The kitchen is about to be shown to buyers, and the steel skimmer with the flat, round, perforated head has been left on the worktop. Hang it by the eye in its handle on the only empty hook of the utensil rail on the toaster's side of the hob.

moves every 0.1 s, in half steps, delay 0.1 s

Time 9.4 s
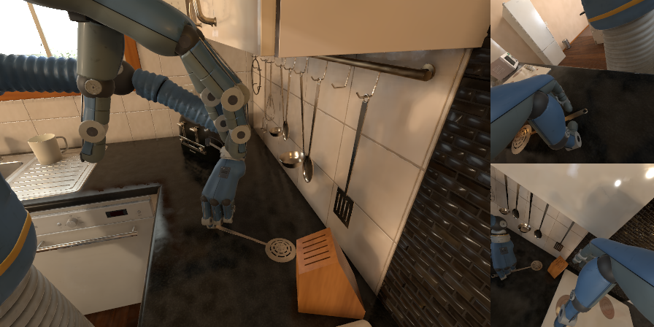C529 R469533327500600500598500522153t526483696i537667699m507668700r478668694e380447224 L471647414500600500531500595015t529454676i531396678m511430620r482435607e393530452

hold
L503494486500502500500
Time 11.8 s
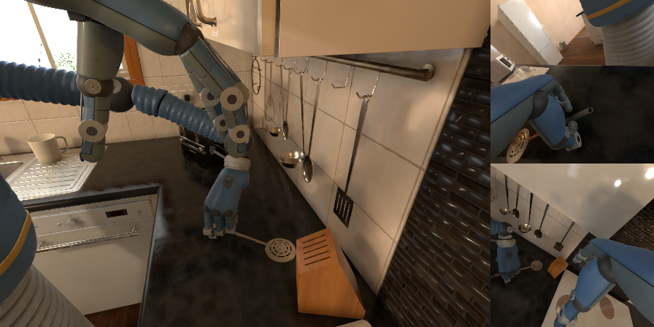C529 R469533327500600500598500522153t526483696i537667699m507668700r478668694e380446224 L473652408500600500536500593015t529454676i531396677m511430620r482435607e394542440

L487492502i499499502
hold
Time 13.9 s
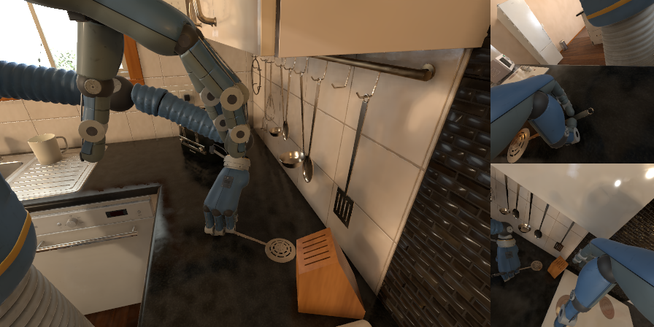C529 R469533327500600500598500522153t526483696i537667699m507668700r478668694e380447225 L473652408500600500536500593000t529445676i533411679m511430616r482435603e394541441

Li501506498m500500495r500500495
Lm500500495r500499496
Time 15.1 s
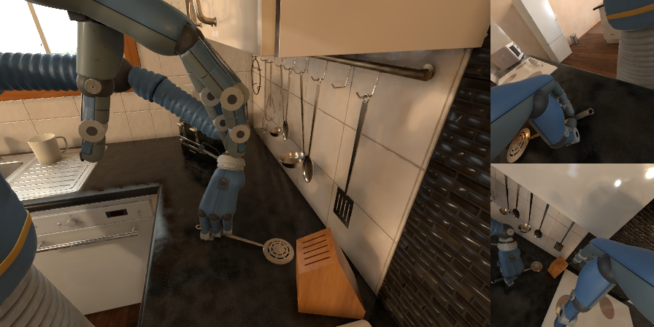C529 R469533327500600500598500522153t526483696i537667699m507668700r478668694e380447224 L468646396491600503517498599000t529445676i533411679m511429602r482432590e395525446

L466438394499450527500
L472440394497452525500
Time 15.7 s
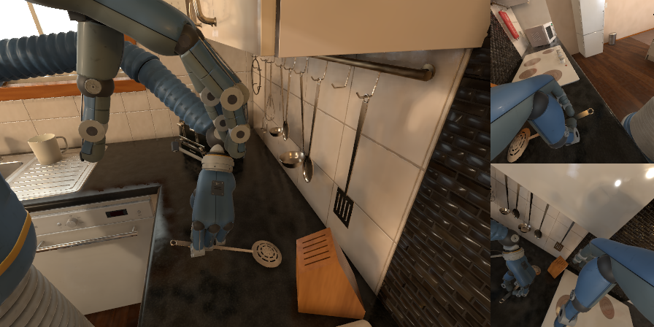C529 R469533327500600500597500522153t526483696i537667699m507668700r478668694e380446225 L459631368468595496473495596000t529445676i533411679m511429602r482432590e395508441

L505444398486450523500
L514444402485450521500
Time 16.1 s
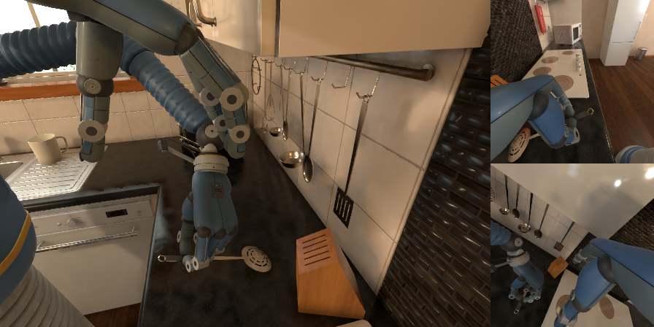C529 R469533327500600500598500522153t526483696i537667699m507668700r478668694e380446225 L460620347458588477443495582000t529445676i533411679m511429602r482432590e395501436

L536450420482450519500
L543452430480450517500
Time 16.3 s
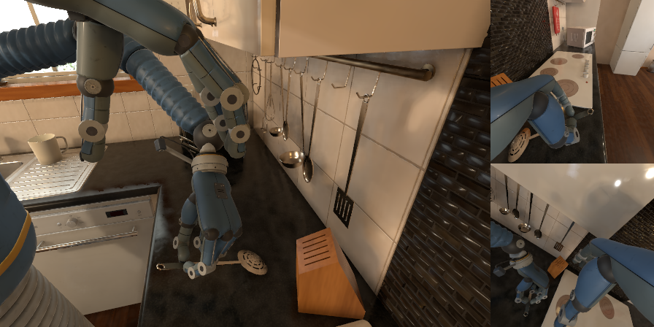C529 R469533327500600500598500522153t526483696i537667699m507668700r478668694e380446225 L462617341457585469435494575000t529445676i533411679m511429602r482432590e395501435

L553452440479450516500
L557454450478450514500
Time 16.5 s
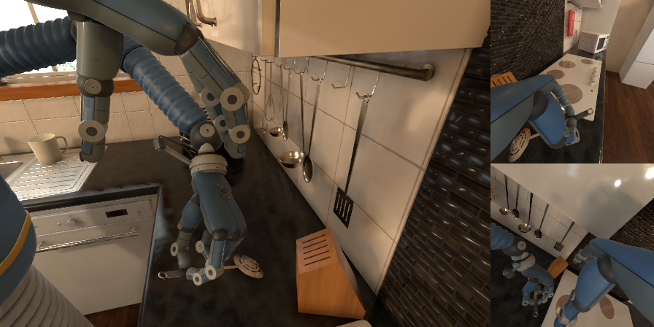C529 R469533327500600500598500522153t526483696i537667699m507668700r478668694e380446225 L465613334457580459425493565000t529445676i533411679m511429602r482432590e395500434

L562456463476450513500
L563458475476450510500
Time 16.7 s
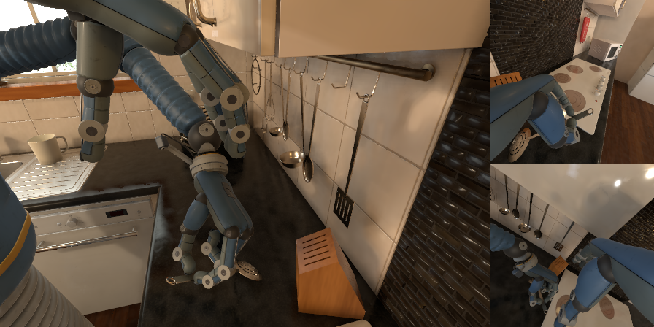C529 R469533327500600500598500522153t526483696i537667699m507668700r478668694e380446225 L471609328460575448416493554000t529445676i533411679m511429602r482432590e395500434

L568458491475448509500
L568460505473448507500
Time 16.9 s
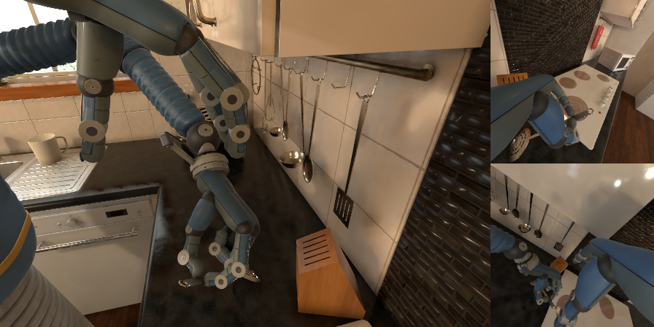C529 R469533327500600500598500522153t526483696i537667699m507668700r478668694e380446225 L477605325465570438409492542000t529445676i533411679m511429602r482432590e395501435

L567462520472448506500
L563466533473450505500
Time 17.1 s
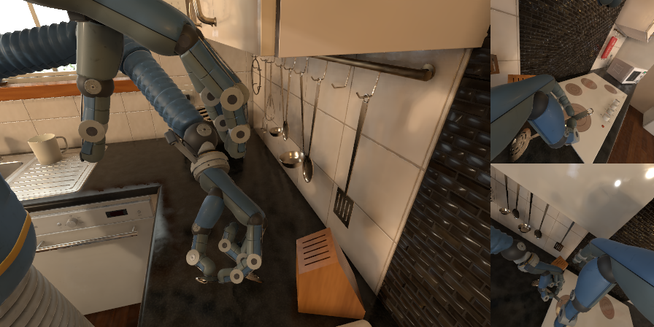C529 R469533327500600500598500522153t526483696i537667699m507668700r478668694e380446225 L483602324474565428404492528000t529445676i533411679m511429602r482432590e394503439

L557470545472450503500
L552472553473450502500
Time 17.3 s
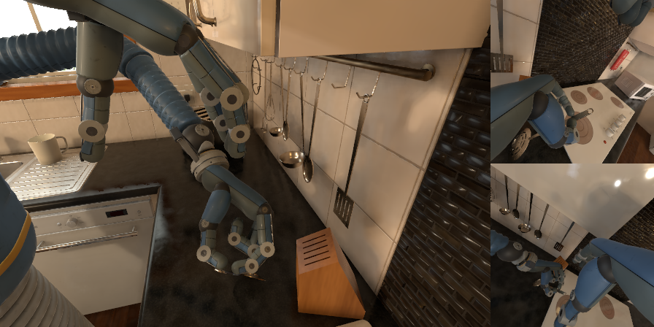C529 R469533327500600500598500522153t526483696i537667699m507668700r478668694e380446225 L490599325484558420401492514000t529445676i533411679m511429602r482432590e394507446

L542476558472450500500
L536476563472450497500e461676588
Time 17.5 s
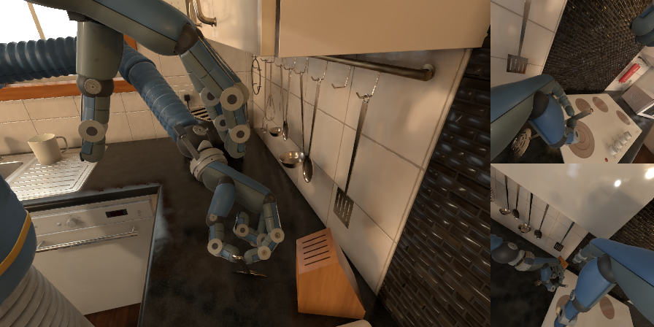C529 R469533327500600501598500522153t526483696i537667699m507668700r478668694e380446225 L495596329496552415400492500000t529445676i533411679m511429602r482432590e392514454

L528480566472450495500e451684573
L522480569470450493500e447680552
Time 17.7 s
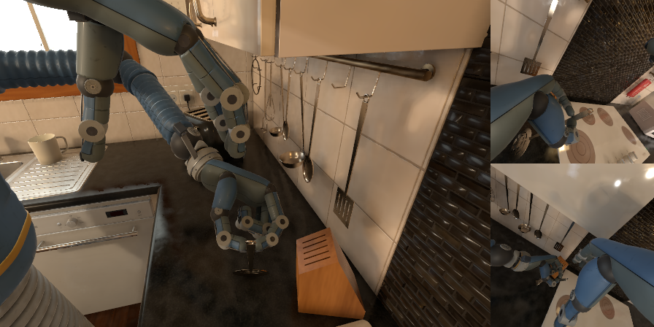C529 R469533327500600501598500522153t526483696i537667699m507668700r478668694e380446224 L499594333509546412401491485000t529445676i533411679m511429602r482432590e389527464

L512482568470450490500e444678529
L505486564472450489500
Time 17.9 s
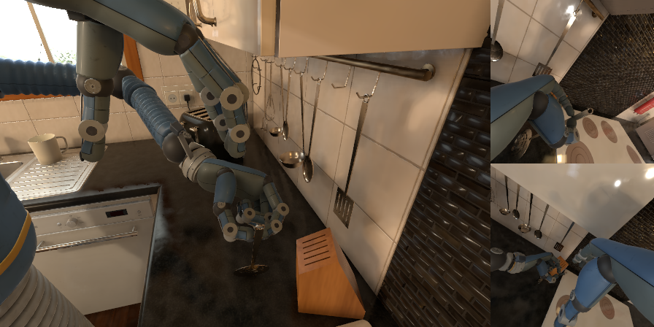C529 R469533327500600501597500522153t526483696i537667699m507668700r478668694e380446224 L502592339523540411405491471000t529445676i533411679m511429602r482432590e384541470

L498488559474448486500
L492490557477448486500
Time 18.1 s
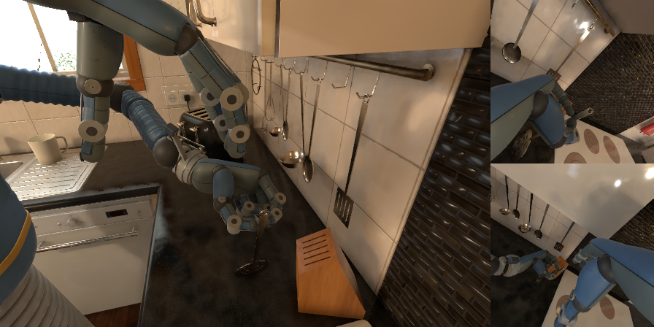C529 R469533327500600501597500522153t526483696i537667699m507668700r478668694e380447224 L504590344537533413410491458000t529445676i533411679m511429602r482432590e379554472

L485492550477448486500
L479492544479448485500e463618444
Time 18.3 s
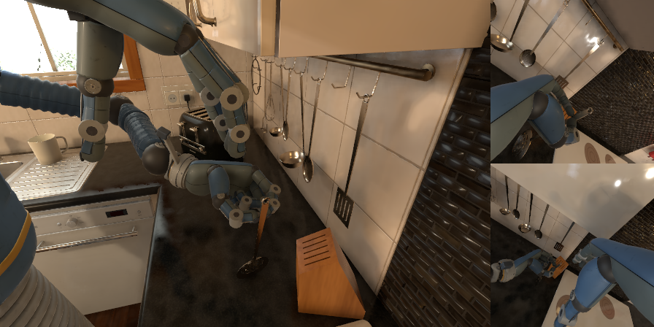C529 R469533327500600501597500522153t526483696i537667699m507668700r478668694e380447224 L504589350552526418417491445000t529445676i533411679m511429602r482432590e375566472

L474490538480448483500e470606431
L471486536484446482500e478592420
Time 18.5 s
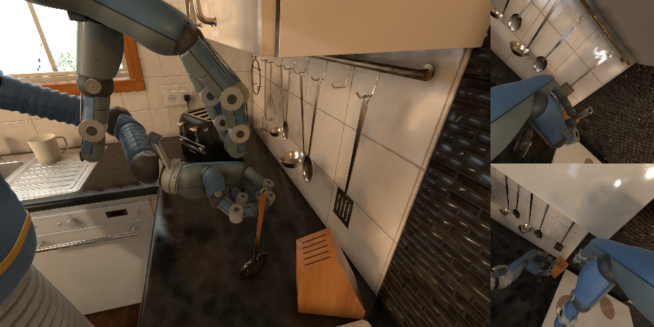C529 R469533327500600500597500522153t526483696i537667699m507668700r478668694e380447224 L504588354564520426426490433000t529444676i533411679m511429602r482432590e372576468

L469478529487446482500t502494498i501506496m500499500e488574410
L468474524488446483500
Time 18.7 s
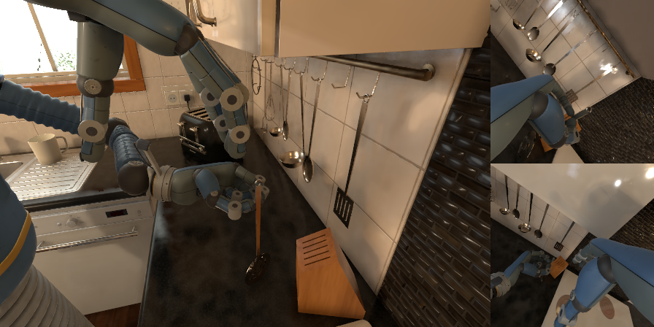C529 R469533327500600500597500522153t526483696i537667699m507668700r478668694e380447225 L502586359576513436437490423000t529444676i533411679m511429602r482432590e369584463

L472466520490446485500
L476460519491444486500
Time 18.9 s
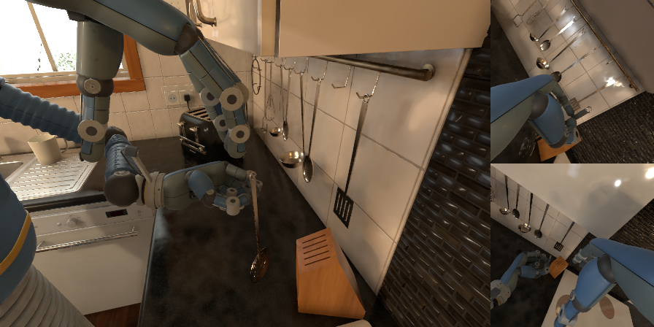C529 R469533327500600500598500522153t526483696i537667699m507668700r478668694e380447225 L500584362586508449450491414000t529445676i533411679m511428601r482432590e368589456

L492442523494444489500e531504377
L513422532497446492500e544480381
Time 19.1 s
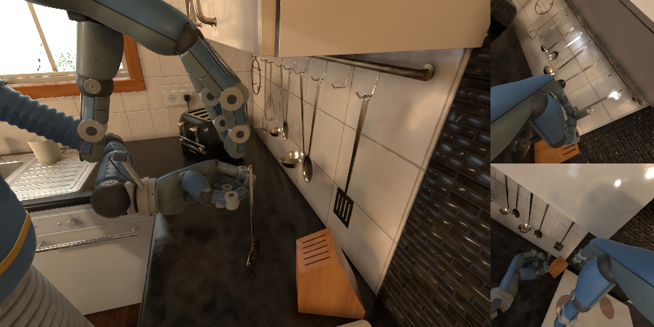C529 R469533327500600500598500522153t526483696i537667699m507668700r478668694e380446225 L498581364593503463464490407000t529445676i533411679m511428601r482432590e369592447

L543404550499456496500e551456410
L567398569499472499500e552440456
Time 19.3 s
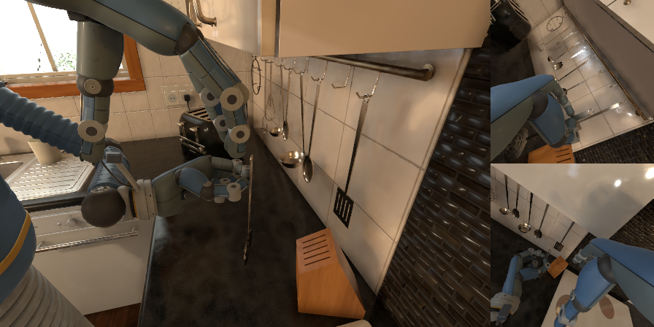C529 R469533327500600500598500522153t526483696i537667699m507668700r478668694e380446225 L499575368598500479479490403000t529445676i533411678m511428601r482432590e372591437

L587404585500486500500e547434495
L600414592e540434517
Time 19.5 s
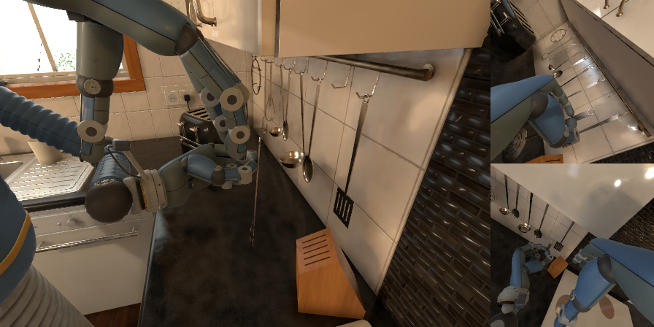C529 R469533326500600500598500522153t526483696i537667699m507668700r478668694e380446225 L505566373599499490490490401000t529445676i533411678m511428601r482432590e377586432

L606430589e536436515
L607444579e534438505
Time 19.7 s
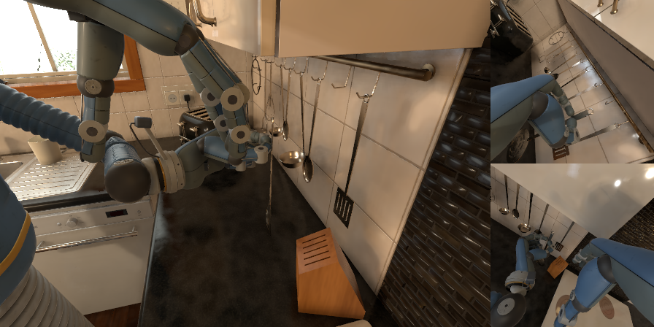C529 R469533327500600500598500522153t526483696i537667699m507668700r478668694e380446225 L514559381600499492492489401000t529445676i533411678m511428601r482432590e380581434

L598458563e532442493
L585470547e529450481
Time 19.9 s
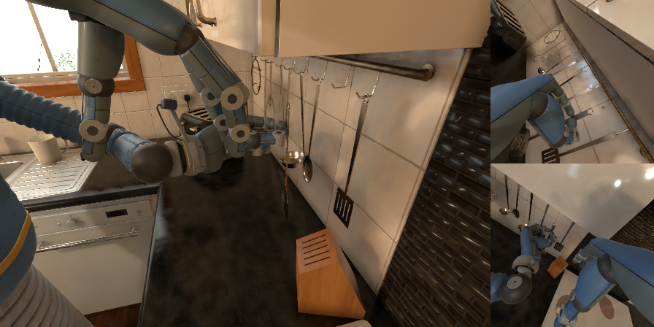C529 R469533327500600500598500522153t526483696i537667699m507668700r478668694e380446225 L524554388600499492492490401000t529445676i533411678m511428601r482432590e383576435

L565480530
L544488518
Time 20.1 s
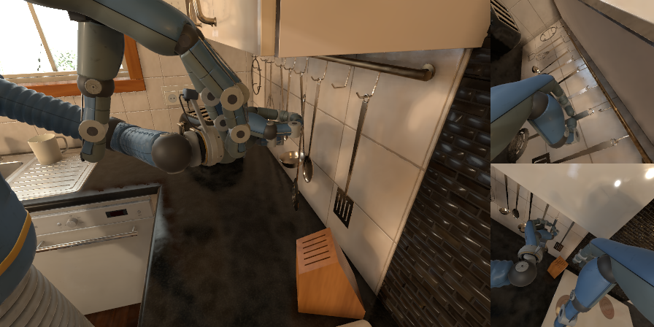C529 R469533327500600500598500522153t526483696i537667699m507668700r478668694e380446225 L532551393600499492492490401000t529445676i533411678m511428601r482432590e385571434

L524492512
hold
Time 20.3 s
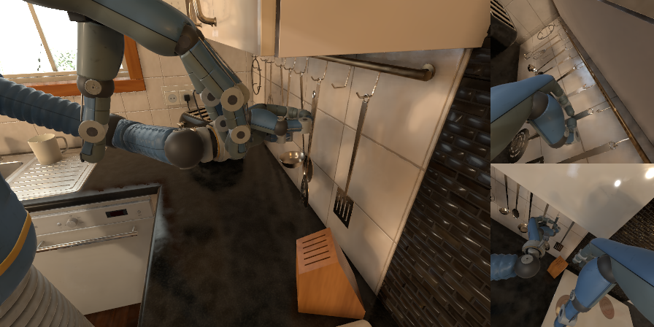C529 R469533327500600500598500522153t526483696i537667699m507668700r478668694e380446225 L537550394600499492492490401000t529445676i533411678m511428601r482432590e387568433

hold
hold
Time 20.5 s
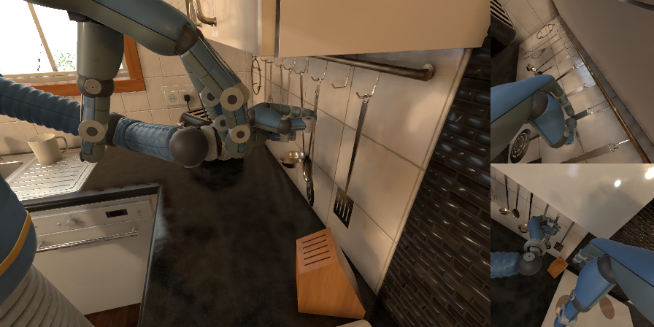C529 R469533327500600500598500522153t526483696i537667699m507668700r478668694e380446225 L539550395600499492492490401000t529445676i533411678m511428601r482432590e387567433

hold
L497496500
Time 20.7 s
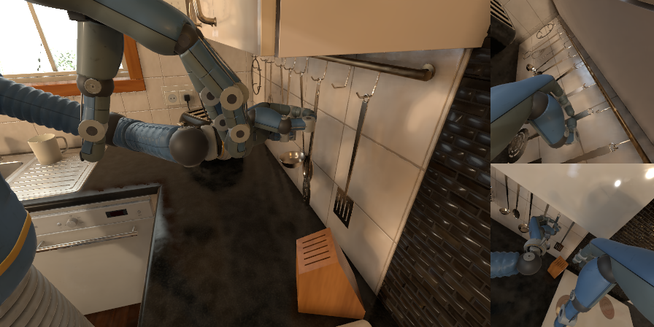C529 R469533327500600500597500522153t526483696i537667699m507668700r478668694e380446225 L539550395600499492492490401000t529445676i533411678m511428601r482432590e387567433

hold
L496492501
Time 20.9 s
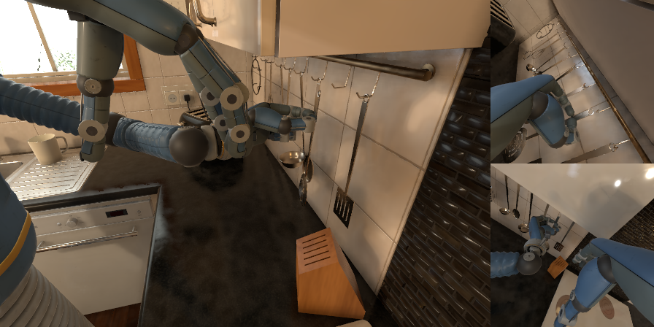C529 R469533327500600500597500522153t526483696i537667699m507668700r478668694e380446225 L539550395600499491491490401000t529445676i533411678m511428601r482432590e387567433

hold
L493490501
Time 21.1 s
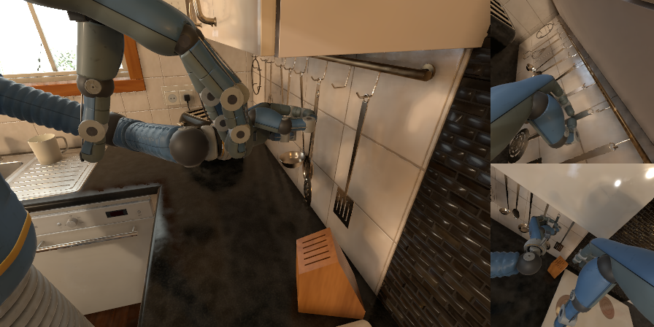C529 R469533327500600500598500522153t526483696i537667699m507668700r478668694e380446225 L539550395600499491491490401000t529445676i533411678m511428601r482432590e387567433

hold
hold
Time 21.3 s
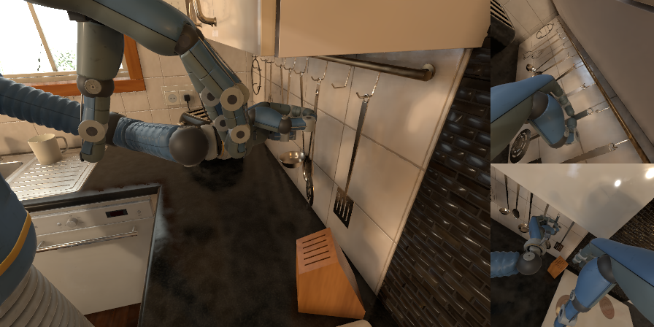C529 R469533327500600500598500522153t526483696i537667699m507668700r478668694e380446225 L539550395600499491491490401000t529445676i533411678m511428601r482432590e387567433

L497496503
hold
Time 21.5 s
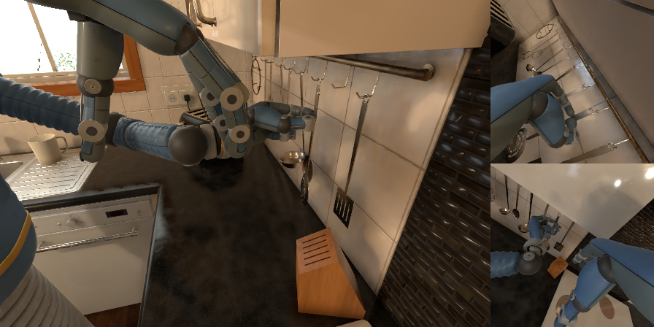C529 R469533327500600500598500522153t526483696i537667699m507668700r478668694e380446225 L539549395600499491491490401000t529445676i533411678m511428601r482432590e387567433

L497494503
L500490503
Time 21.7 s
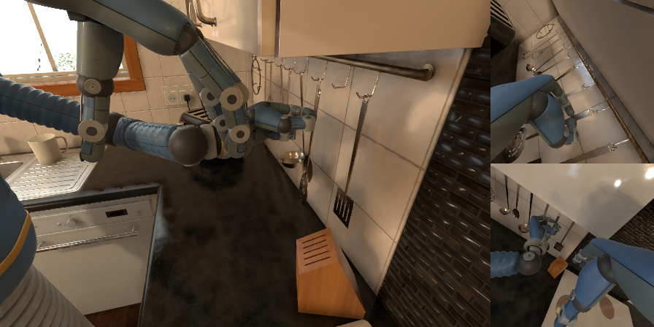C529 R469533327500600500598500522153t526483696i537667699m507668700r478668694e380446225 L539549395600499491491490401000t529445676i533411678m511428601r482432590e387567433

L503482503
L509476506
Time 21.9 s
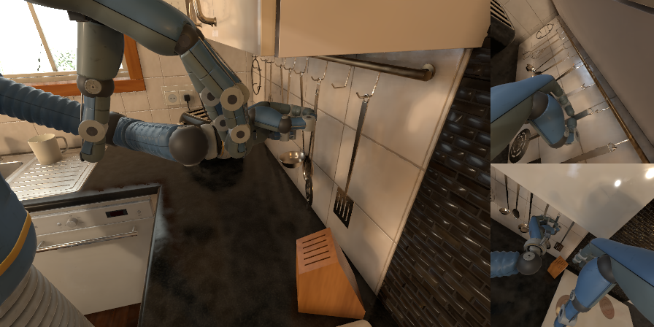C529 R469533327500600500598500522153t526483696i537667699m507668700r478668694e380446225 L539549395600499491491490401000t529445676i533411678m511428601r482432590e388567433

L513472507
L518474510
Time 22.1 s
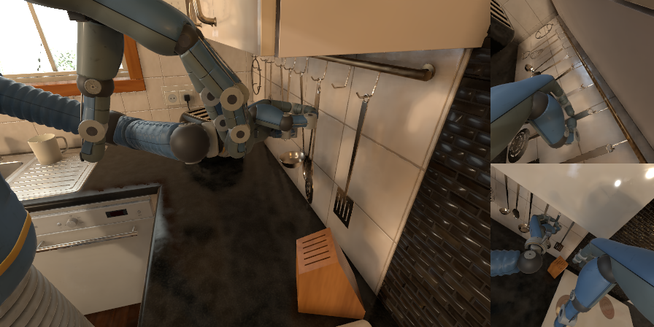C529 R469533327500600500598500522153t526483696i537667699m507668700r478668694e380446225 L540547395600499491491490401000t529445676i533411678m511428601r482432590e388566433

L520478508
L520484508
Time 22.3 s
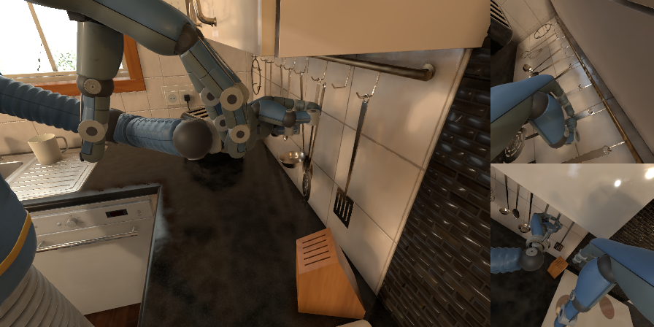C529 R469533327500600500598500522153t526483696i537667699m507668700r478668694e380446225 L542546396600499491491490401000t529445676i533411678m511428601r482432590e389564432

L516492507
L513498507
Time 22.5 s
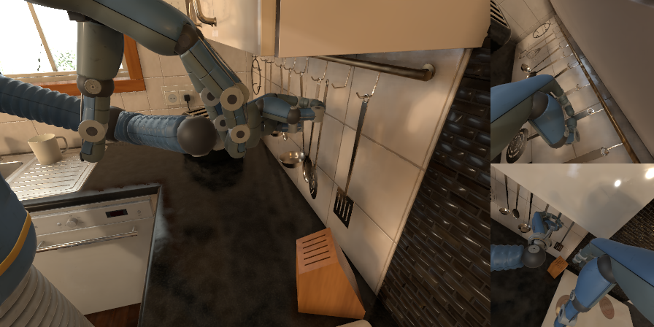C529 R469533327500600500598500522153t526483696i537667699m507668700r478668694e380446225 L544544396600499491491490401000t529445676i533411678m511428601r482432590e390562431

L509500506
L507502504
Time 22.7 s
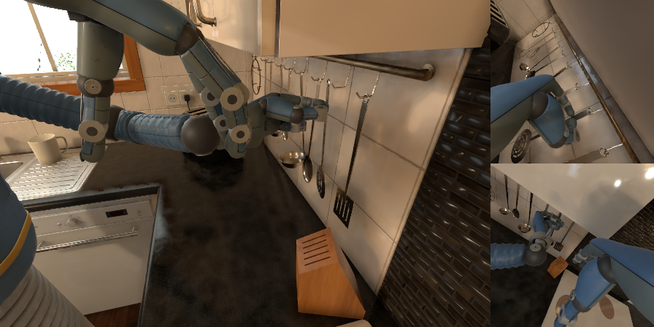C529 R469533327500600500598500522153t526483696i537667699m507668700r478668694e380446225 L546544397600499491491490401000t529445676i533411678m511428601r482432590e390561430

L506504503
L506506506
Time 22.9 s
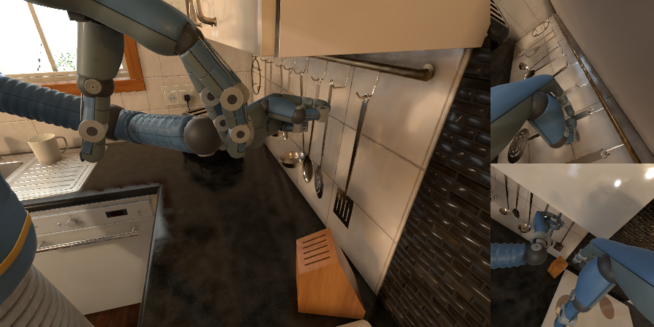C529 R469533327500600500598500522153t526483696i537667699m507668700r478668694e380446225 L547545397600499491491490401000t529445676i533411678m511428601r482432590e391560429

L507506507
L507506507
